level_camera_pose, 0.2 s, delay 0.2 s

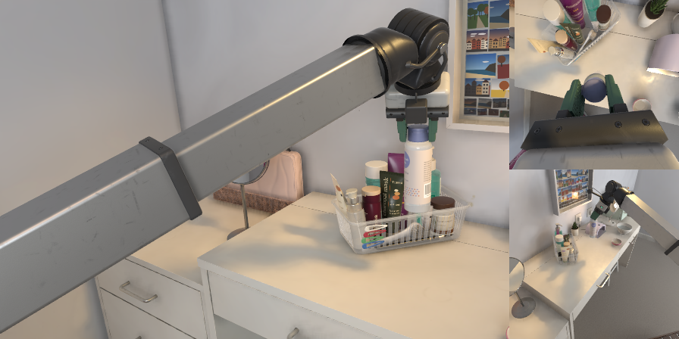R 260 212 797, 17 87 47, 94 0 -34, 35. Camera 509, -3 31 95, 99 10 0
R565553449517587547594500466035

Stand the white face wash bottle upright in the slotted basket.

R568546473526587543585500448000
